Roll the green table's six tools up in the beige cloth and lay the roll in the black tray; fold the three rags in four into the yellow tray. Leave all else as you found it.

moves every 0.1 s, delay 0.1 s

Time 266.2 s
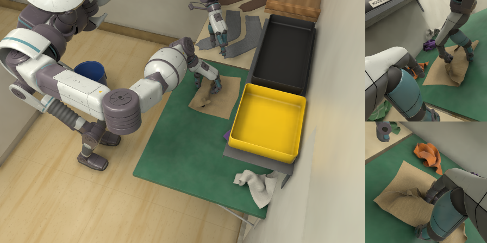C556 R527774485499600501594501467052t522519654i530592655m506590655e451694392 L542756531510597476463526589060t521497653i521387655m509446593e457707655

Rt500503499
Rt500507499i500495499m500497499
Rt500509499i500494499
Ri500494499
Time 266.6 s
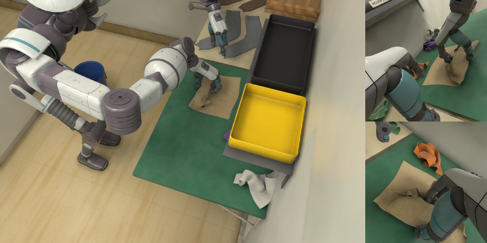C556 R527774485499600501594501467051t521519653i530591655m506590654e451694392 L542756531510597476463526589060t521497653i521387655m509446593e457707655

hold
hold
hold
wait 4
R500501500499500499500
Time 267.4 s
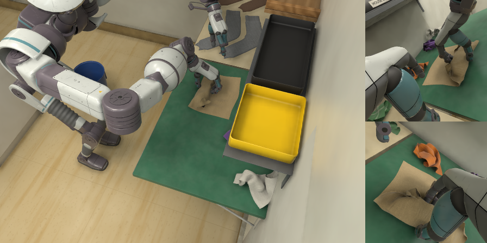C556 R527774485499600501594501467050t521519654i530591655m506590654e451694392 L542756531510597476463526589060t521497653i521387655m509446593e457707655

R500502500
hold
R500502500500500499500
hold
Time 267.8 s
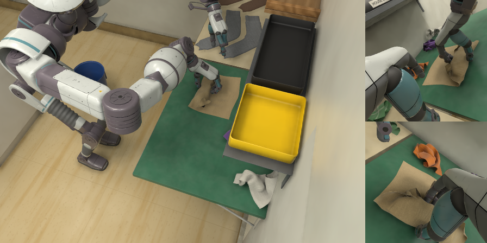C556 R527774485501600500594499467050t521519654i530591655m506590654e451694392 L542756531510597476463526589060t521497653i521387655m509446593e457707655

R500502499500500501500
R501501499501500503500
R502500499502499506500
R502499499503499509500
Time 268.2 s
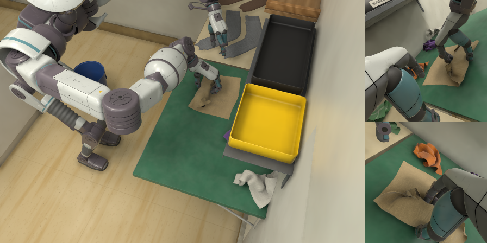C556 R527774485497600501594503467050t521520654i530591655m506590654e451694392 L542756531510597476463526589060t521497653i521387655m509446593e457707655

R503498498503499511500e501499502
R503498498504499513500i500494499m500497500
R503497499505499513500
R503497499505499514500t501507499i500494499m500497500
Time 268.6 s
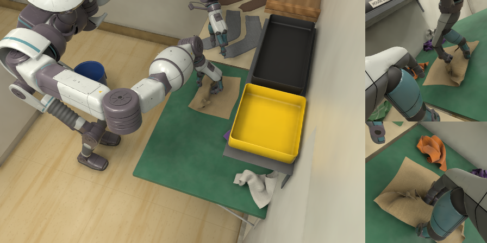C556 R527772484477597508592524469040t521526653i530586654m506587654e451695392 L542756531510597476463526589060t521497653i521387655m509446593e457707655

R504496499504499514500t501507499i500494499m500497499
R504496499504499513500t500507499i500495499m500496499e504502506
R503497499504499511500t500506499i500495499m500496499e504502506
R502497499503499510500t500506499i500495500m500496500
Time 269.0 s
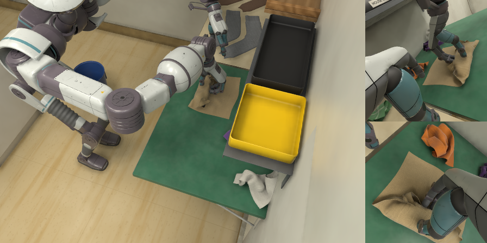C556 R528771484462592512587540472029t522533652i530581653m506583653e453696394 L542756531510597476463526589060t521497653i521387655m509446593e457707655

R501498499502500507500t499497501i500504501m500501501
R501500500501500503500t499498501i500504501m500501501
Rt500500501i500501501m500500501
R500500500t500505500i500496500m500498500
